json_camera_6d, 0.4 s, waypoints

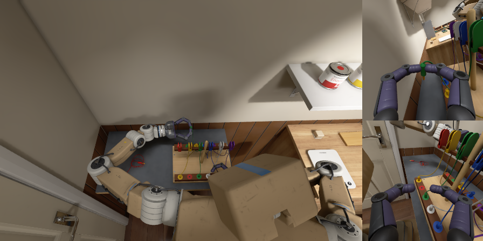R 135 256 864, -91 -6 40, 29 -78 55, 28, tips 0 -23 130, 0 22 131. L 60 34 956, 98 -12 14, 15 96 -24, 4, tips 0 12 128, 0 -9 129. Base. Camera 1012, 0 -57 -82
{"right": {"position": [0.135, 0.256, 0.864], "rotation": [-0.279, -0.616, -0.736, 0.294, -0.785, 0.545], "gripper": 0.028, "thumb": [0.000, -0.023, 0.130], "index": [0.000, 0.022, 0.131]}, "left": {"position": [0.060, 0.034, 0.956], "rotation": [0.108, -0.253, -0.961, 0.149, 0.960, -0.236], "gripper": 0.004, "thumb": [0.000, 0.012, 0.128], "index": [0.000, -0.009, 0.129]}, "base": [0.000, 0.000, 0.000]}

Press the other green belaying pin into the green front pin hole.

{"right": {"position": [0.135, 0.255, 0.865], "rotation": [-0.278, -0.619, -0.734, 0.303, -0.782, 0.545], "gripper": 0.029, "thumb": [0.000, -0.023, 0.130], "index": [0.000, 0.022, 0.131]}, "left": {"position": [0.050, 0.109, 1.020], "rotation": [0.074, -0.567, -0.820, 0.206, 0.814, -0.544], "gripper": 0.000, "thumb": [0.000, -0.006, 0.116], "index": [0.000, 0.018, 0.108]}, "base": [0.001, 0.000, -0.001]}
